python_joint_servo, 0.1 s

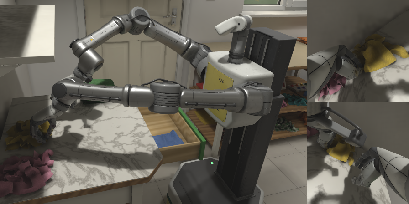R joints 117 39 -119 67 -84 50 -114, 792 -103 870, 7 -1 -100, 98 -21 7, 36, tips 14 24 134, 25 77 135, 7 77 135, -11 77 132. L joints 99 24 -92 32 -91 55 -144, 877 42 826, 5 0 -100, -100 -4 -5, 0, tips 18 -47 132, 25 -61 135, 7 -57 133, -11 -57 131. Torso joints 478. Base. Camera 779 946 1457, -30 -82 -49, -95 32 5
right.servo_j([2.047, 0.679, -2.080, 1.171, -1.467, 0.876, -1.993])
right.gripper.move(0.036)
right.move_thumb(0.014, 0.024, 0.134)
right.move_index(0.025, 0.077, 0.135)
right.move_middle(0.007, 0.077, 0.135)
right.move_ring(-0.011, 0.077, 0.132)
left.servo_j([1.720, 0.417, -1.601, 0.560, -1.597, 0.959, -2.519])
left.gripper.move(0.000)
left.move_thumb(0.018, -0.047, 0.132)
left.move_index(0.025, -0.061, 0.135)
left.move_middle(0.007, -0.057, 0.133)
left.move_ring(-0.011, -0.057, 0.131)
torso.move(0.478)
base.move(0.000, 0.000, 0.000)

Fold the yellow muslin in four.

right.servo_j([2.051, 0.655, -2.092, 1.147, -1.468, 0.907, -1.950])
right.gripper.move(0.037)
right.move_thumb(0.015, 0.025, 0.134)
right.move_index(0.025, 0.077, 0.136)
left.servo_j([1.741, 0.490, -1.618, 0.693, -1.629, 0.928, -2.450])
left.move_thumb(0.019, -0.059, 0.127)
left.move_index(0.023, -0.050, 0.131)
left.move_middle(0.006, -0.056, 0.133)
left.move_ring(-0.011, -0.058, 0.131)
